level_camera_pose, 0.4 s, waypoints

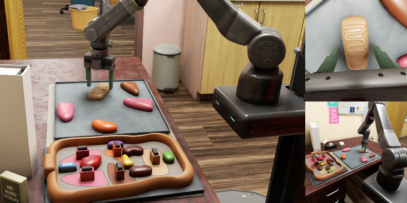R -175 604 1435, 0 100 0, 97 0 -23, 78. Camera 1401, 2 42 91, 100 -5 0
R456651609500600500597500477078

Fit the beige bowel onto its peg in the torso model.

R456657609501600500597499477078
